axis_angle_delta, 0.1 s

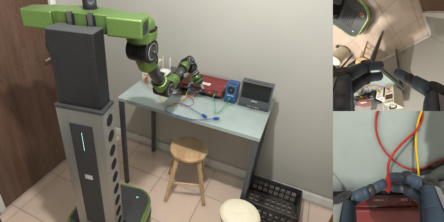R 642 -406 36, 4 0 -100, 10 99 1, 4, tips 0 -11 128, 12 10 130, -12 10 131. L 442 340 201, 19 -24 -95, 78 62 0, 18, tips 0 18 129, 12 -17 130, -12 -17 130. Base. Camera -1130 -674 1003, 82 22 -53, 27 -96 2

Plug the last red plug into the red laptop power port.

right position: 0.5 -0.1 -0.1; rotation: -0.27 -0.42 -0.87 0.5; gripper: 0.0; thumb: 0.0 0.8 -0.4; index: 0.0 -0.7 -0.4; middle: 0.0 -0.7 -0.4
left position: -0.1 0.0 0.0; rotation: -0.88 0.48 -0.03 0.1; thumb: 0.0 0.0 0.0; index: 0.0 0.0 0.0; middle: 0.0 0.0 0.0
base: 0.0 0.0 0.0
